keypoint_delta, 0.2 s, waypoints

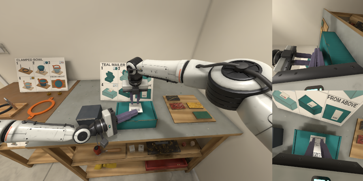R -7 400 432, -1 98 20, 100 0 7, 24. L -7 401 348, 84 11 54, 1 98 -21, 0. Base. Head 8 36. Camera 514, 0 59 81, 100 0 0

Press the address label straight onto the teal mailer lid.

R500514500 L500506498500500500500500500 B500500500
